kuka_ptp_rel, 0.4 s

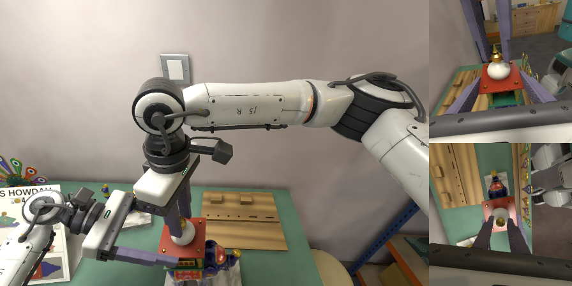R joints 100 16 -88 101 -80 93 -151, 391 -10 280, 0 0 -100, -84 54 0, 33. L joints 27 23 -23 98 -84 89 -63, 395 8 221, -23 -88 -41, -97 25 0, 92. Torso joints 385. Base. Camera 156 -22 632, 80 -21 -56, -25 -97 0

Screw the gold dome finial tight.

R: GRIP(0.0)
L: GRIP(81.8)
